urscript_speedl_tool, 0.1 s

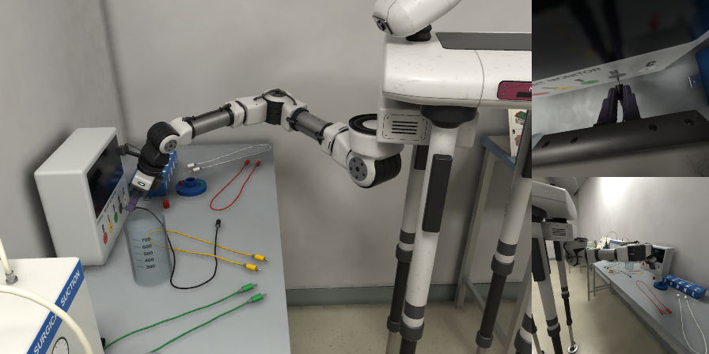R -382 623 1082, -50 87 -1, -1 0 100, 11. Base. Camera 688, -1 45 89, 100 2 0

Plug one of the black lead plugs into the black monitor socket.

speedl(in_tool([0.021, 0.004, 0.013, 0.00, 0.00, 0.00]), a=5)
rq_move(255)
set_base([0.000, 0.000, 0.00])
